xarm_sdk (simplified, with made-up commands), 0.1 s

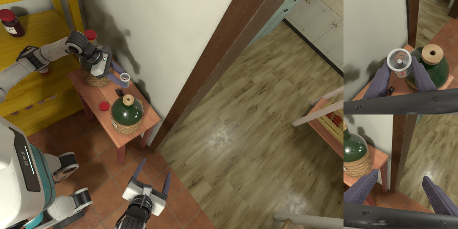R 503 -210 344, 63 44 -64, 57 -82 0, 100. L 564 221 313, 57 -35 -74, -53 -85 0, 44. Camera 352 -234 1058, 40 25 -88, 84 -48 25
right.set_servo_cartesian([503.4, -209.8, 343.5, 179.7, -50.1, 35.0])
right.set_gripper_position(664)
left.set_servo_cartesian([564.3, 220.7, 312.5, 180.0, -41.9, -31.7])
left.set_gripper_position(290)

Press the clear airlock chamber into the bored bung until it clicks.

right.set_servo_cartesian([503.3, -209.6, 343.6, 179.8, -50.1, 35.0])
left.set_servo_cartesian([558.8, 192.8, 348.5, 180.0, -41.9, -38.2])
left.set_gripper_position(225)
